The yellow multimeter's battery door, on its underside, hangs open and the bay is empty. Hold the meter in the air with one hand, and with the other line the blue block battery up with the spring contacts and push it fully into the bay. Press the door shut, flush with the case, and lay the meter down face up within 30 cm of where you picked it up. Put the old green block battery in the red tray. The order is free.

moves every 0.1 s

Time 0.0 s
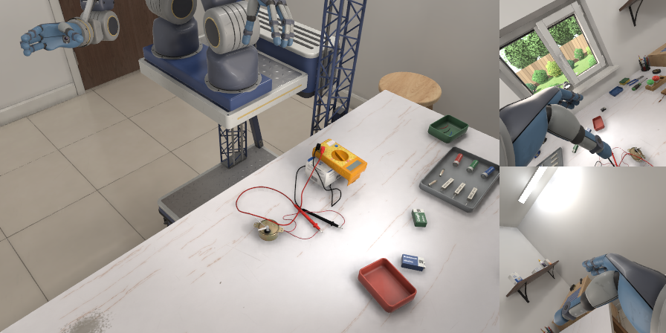C541 R399597460536483408407487466081t513490603i518589604m503590605r489590602e413539546 L504594450490588453438531572080t513510603i518411604m503411605r489410602e462541563

R501499501 L501499501t500499500i500501500m500501500r500501500
L507499490503501503500t500489501i500512501m500512500r500512500
L516499474509503507500t500488501i500514501r500512500
L527504462514503510500t500486500i500513500m500512500r500511500
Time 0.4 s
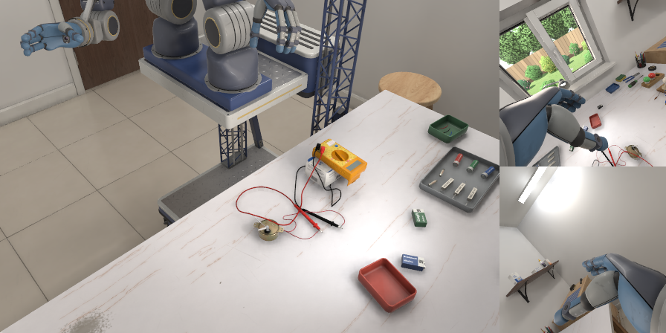C541 R399597460536483408407488466081t513490603i518589604m503590605r489590602e413539546 L508594443483591461438521576065t513500605i518424605m503421605r489421602e466537555

L536510457517502512500t500488500i500510500m500512500r500511500
L542517458519500512500t500490500i500505500m500504500r500508500
L546523464519498511500t500496500i500503500m500504500r500504500
L547529471518496509500t500490499i500505499m500503499r500502500
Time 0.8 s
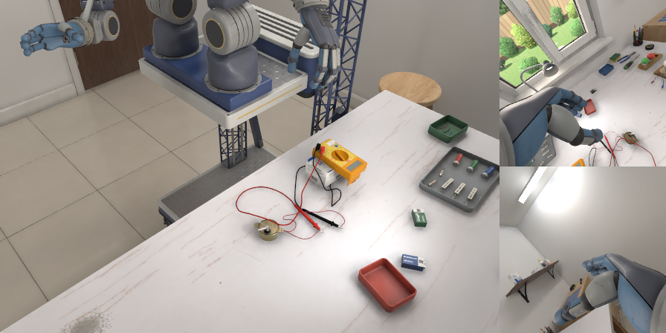C541 R399597460536483408407488466081t513490603i518589604m503590605r489590602e413539546 L525602426468594487437489577047t513489604i518431605m503429605r490429602e485529524

L547533476517494506500t501480497i500511499m500506499
L546536481517493504500t500502500i500499500m500502500
L545539485517493501500i500496501r500501500
L544541488517493499500
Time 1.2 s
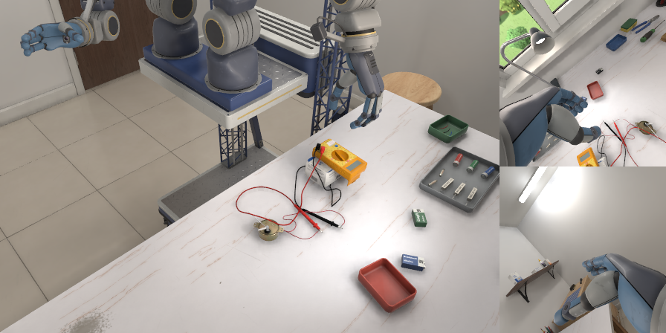C541 R399597459536483408407487466081t513490603i518589604m503590605r489590602e413539546 L544618418464593508431467564042t513487604i518432605m503432605r490431602e506535502

L543542491517492497500
L543543493517491495500
L542543495517491493500e523532455
L541544497517492491500
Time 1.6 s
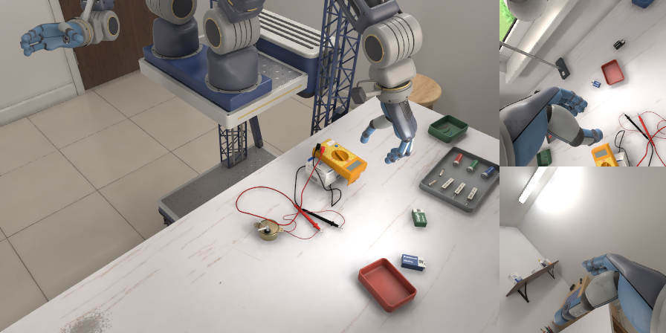C541 R399597459536483408407488466081t513490603i518589604m503590605r489590602e413539546 L562637416469591527421459545045t513490604i518431606m503432605r490431602e517547482

L541544499517492489500
L541544501516491487500
L541544502516491485500
L540543502515492483500
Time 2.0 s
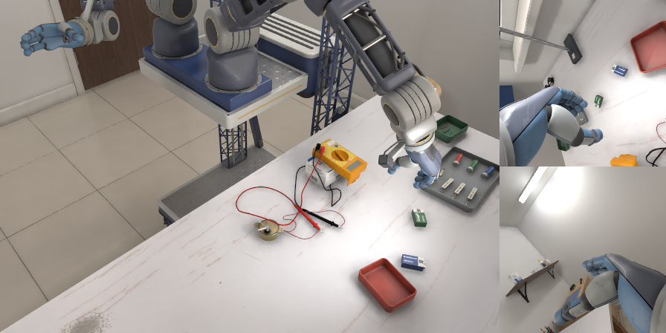C541 R399597459536483408407488466081t513490603i518589604m503590605r489590602e413539546 L578654416480588543410466527045t513490604i518431606m503432605r490431602e522565463

L538542503515493481500
L534538504513494481500
L529534503510496482500
L523527503508497485500
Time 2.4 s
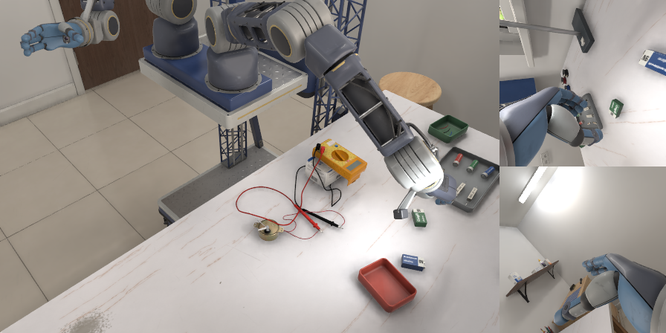C541 R399597459536483408407487466081t513490603i518589604m503590605r489590602e413539546 L594672417500580560401490513045t513490604i518431606m503432605r490431602e522587449

L518521502506498488500
L512513502504499491500
L506506501
L502501501
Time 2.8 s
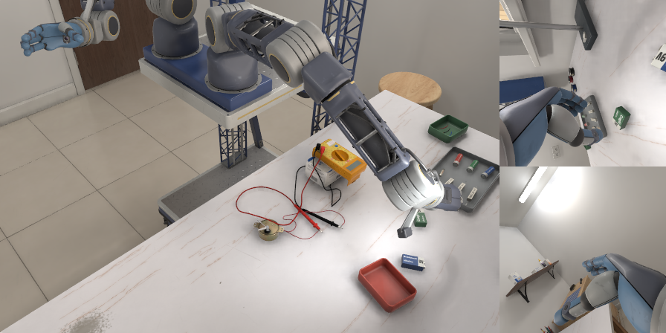C541 R399597459536483408407487466081t513490603i518589604m503590605r489590602e413539546 L599676417507577564401500512045t513490604i518431606m503432605r490431602e522599445

hold
L500500501500500500500
hold
hold
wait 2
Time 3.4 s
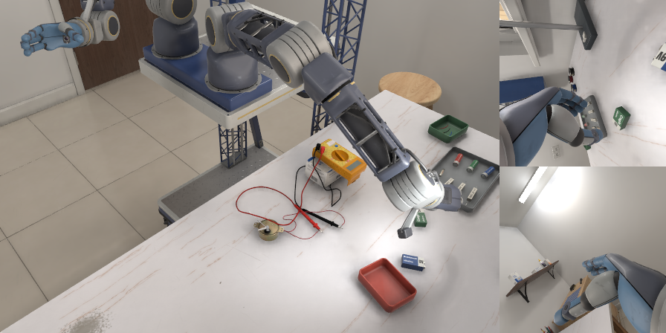C541 R399597459536483408407487466081t513490603i518589604m503590605r489590602e413539546 L599677417507577564401500512045t513490604i518431606m503432605r490431602e522599445

L500498502
hold
hold
L500500502
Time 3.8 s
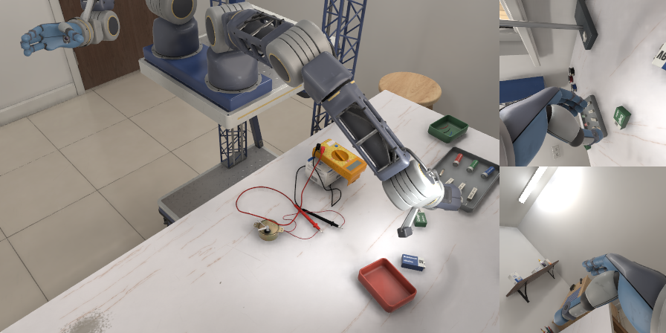C541 R399597459536483408407487466081t513490603i518589604m503590605r489590602e413539546 L599676418507577564401500512045t513490604i518431606m503432605r490431602e522598445

L500506504500499500500
L499513506
L499519509e502506500
L499521510
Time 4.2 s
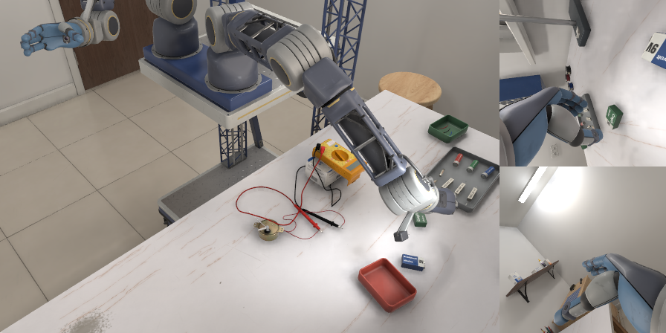C541 R399597459536483408407487466081t513490603i518589604m503590605r489590602e413539546 L598683420507577564401500511045t513490604i518431606m503432605r490431602e522600444

L500522510
L499522510500499500500
L499519509
L500515508
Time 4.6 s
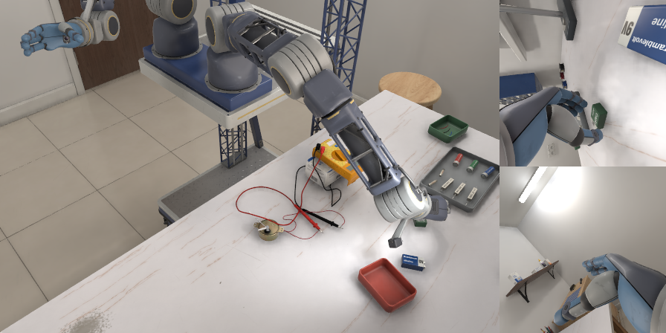C541 R399597459536483408407487466081t513490603i518589604m503590605r489590602e413539546 L598691424506577564401500510045t513490604i518431606m503432605r490431602e523605444

L500512507
L501509505
L501505503
L500502502
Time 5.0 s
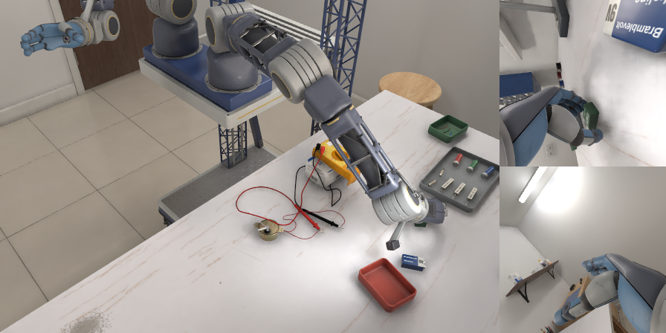C541 R399597459536483408407487466081t513490603i518589604m503590605r489590602e413539546 L598695425506577564401500510045t513490604i518431606m503432605r490431602e523607443

hold
hold
hold
Lt500487500i500512499m500512500r500512500
Li500512500
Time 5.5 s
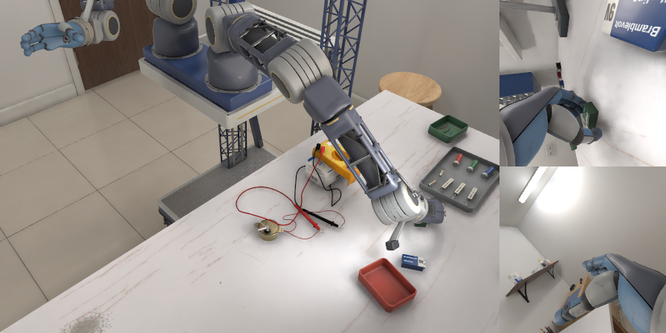C541 R399597459536483408407487466081t513490603i518589604m503590605r489590602e413539546 L598695425506577564401500510034t513484605i517437605m503438605r490437603e523607443

Lt500488500i500512500m500512500r500512500
Lt500499500i500502500m500501500
Lt501490497i500506498m500503499r500504500
Lt502480493i500510496m500505497
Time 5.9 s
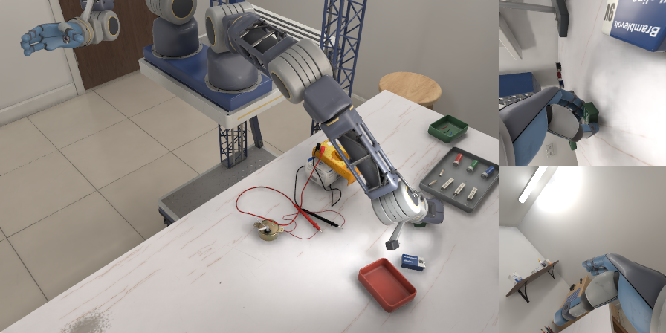C541 R399597459536483408407487466081t513490603i518589604m503590605r489590602e413539546 L598695425506577564401500510022t513477604i517443605m503443605r490446602e523607443

Lt502478492i500512496m500507497
Li500513496m500508497r500502500
L501499501
Lt501481493
hold
L500490501
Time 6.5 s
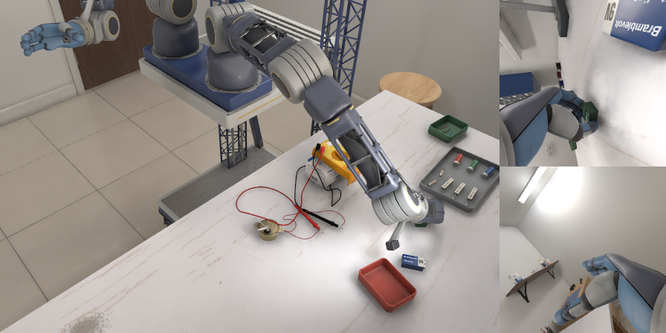C541 R399597459536483408407487466081t513490603i518589604m503590605r489590602e413539546 L598695426506577564401500510020t513476604i518443605m503443605r490448602e523607443

L500474501
L498464491499505499500
L494465477499514498500
L488472465499521497500
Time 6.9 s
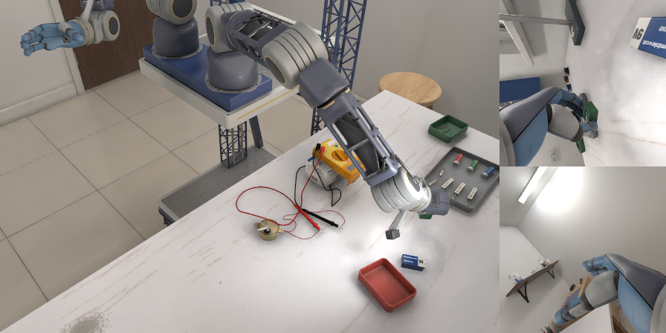C541 R399597459536483408407487466081t513490603i518589604m503590605r489590602e413539546 L597685423510577563401501515020t513476604i518443605m503443605r490448602e518598444

L484480458499524497500
L480486455500525498500e477488497
L477490455500526499500
L472494456500526500500
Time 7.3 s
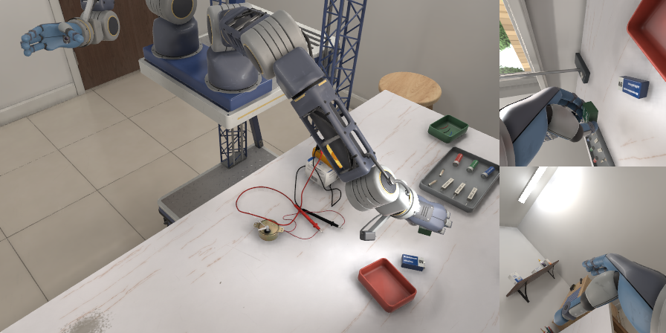C541 R399597459536483408407487466081t513490603i518589604m503590605r489590602e413539546 L589677402537577553415504553020t513476604i518443605m503443605r490448602e508592442

L468499458500526501500
L467502461501524501500
L468504466501521501500
L471505473501518502500
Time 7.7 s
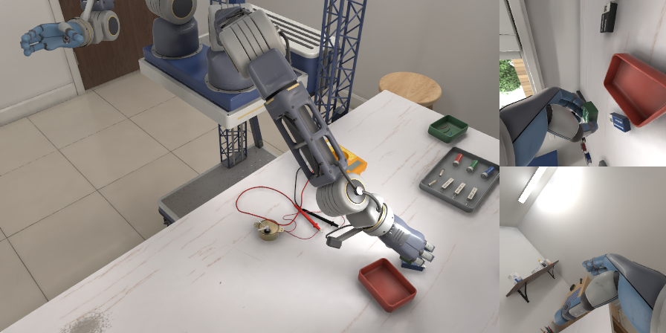C541 R399597459536483408407487466081t513490603i518589604m503590605r489590602e413539546 L577678386551576540436502577020t513476604i518443605m503443605r490448602e498592440

L476505479501515502500
L483503485500511501500
L490501493
L497500499500502500500
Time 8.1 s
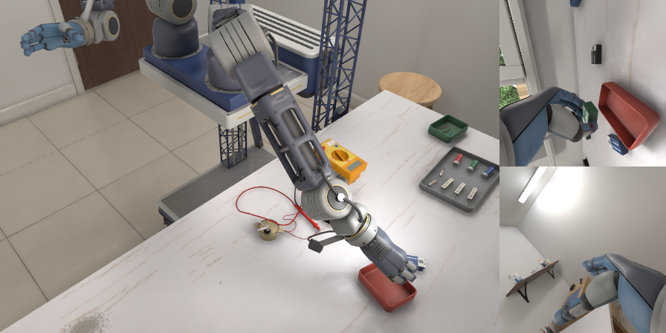C541 R399597459536483408407487466081t513490603i518589604m503590605r489590602e413539546 L568680377556577530452501588020t513476604i518443605m503443605r490448602e494592440

hold
hold
hold
L498505503500501501500
L495512505
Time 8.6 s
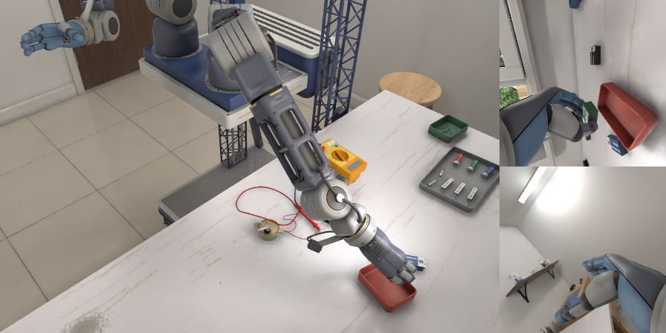C541 R399597459536483408407487466081t513490603i518589604m503590605r489590602e413539546 L568681378556577529454500589020t513476604i518443605m503443605r490448602e493593439

L495518505500502500500
L496521504
L498519503
L500516502
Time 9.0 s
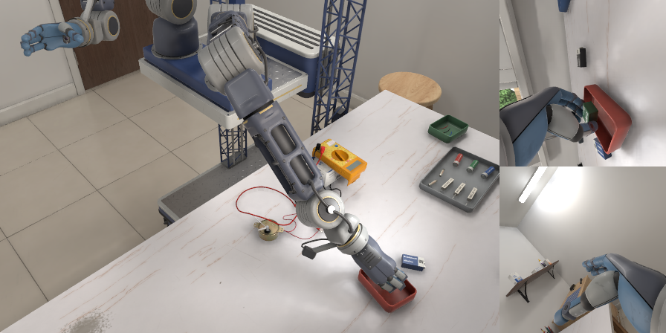C541 R399597459536483408407488466081t513490603i518589604m503590605r489590602e413539546 L566689379557577529455500589020t513476604i518443605m503443605r490448602e489599437

L501513501
L500510500t500481493m501509497
L500505501
L500501501
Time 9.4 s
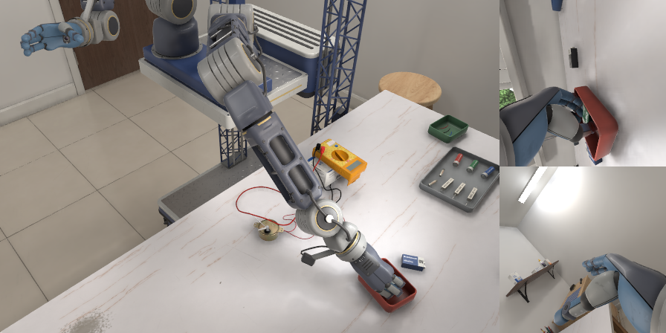C541 R399597459536483408407487466081t513490603i518589604m503590605r489590602e413539546 L566694379557577529455500589020t512476604i518443605m504443605r490448602e489603437

hold
hold
hold
Lt501490498i499507499m500505499
Lt501500500i500500501m500501500
